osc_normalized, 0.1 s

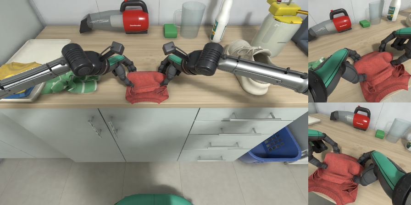R 545 -31 904, 2 45 -89, 100 4 4, 44, tips 16 18 124, 24 78 125, 7 76 125, -10 41 63, -22 39 57. L 543 84 905, 2 -46 -89, -100 3 -4, 46, tips 15 -16 125, 23 -78 125, 6 -76 125, -10 -41 63, -21 -39 57. Base. Head 0 46. Camera 130 0 1295, 61 0 -80, 0 -100 0

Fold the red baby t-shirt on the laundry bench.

[0.000, 0.000, 0.000, 0.000, 0.000, 0.000, -0.04, 0.000, -0.031, 0.006, 0.000, 0.032, 0.006, 0.005, 0.029, 0.005, 0.000, 0.000, 0.000, -0.006, -0.002, 0.004, 0.000, 0.000, 0.000, 0.000, 0.000, 0.000, -0.05, -0.004, 0.032, 0.000, 0.000, -0.027, 0.006, -0.002, -0.030, 0.007, 0.001, 0.007, 0.004, 0.000, 0.000, 0.000, 0.000, 0.000, 0.000, 0.000, 0.000]
